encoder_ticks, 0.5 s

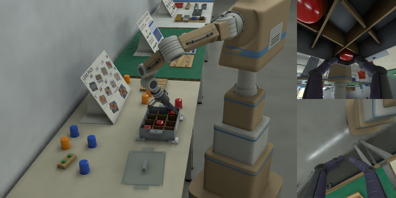R joints 90 54 -122 129 -64 -20 83, 250 -321 96, 0 1 -100, 21 98 1, 8, tips 0 -13 146, 0 12 146. L joints 77 70 -118 88 -52 31 -95, 239 393 68, -21 -52 -83, 93 -38 0, 42, tips 0 29 145, 0 -30 147. Torso joints 592. Base. Camera -597 1677 933, 54 -70 -46, -80 -59 -4
3072,2660,661,3516,1325,1823,2990,8,0,-13,146,0,12,146,2929,2841,700,3047,1461,2403,971,42,0,29,145,0,-30,147,592,0,0,2048

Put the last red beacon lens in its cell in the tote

3073,2660,662,3516,1324,1824,2990,8,0,-13,146,0,12,147,3033,2777,722,3351,1418,2073,1317,44,0,31,146,0,-30,147,591,0,0,2048
